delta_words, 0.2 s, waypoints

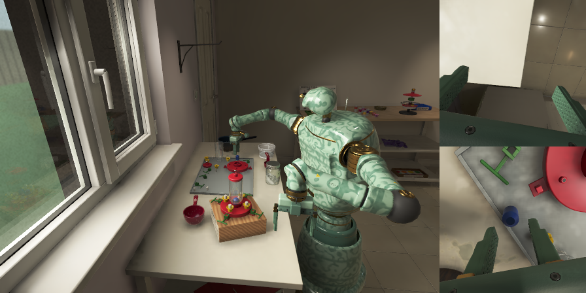R 91 659 1559, 1 100 -1, -42 -1 -91, 41. L 234 591 694, -4 99 -12, 97 0 -26, 110. Base. Camera 1525, -1 37 93, 100 4 0

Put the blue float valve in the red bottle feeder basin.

R right 1 down 8 away 2 tipaway 0 L right 0 B500500500
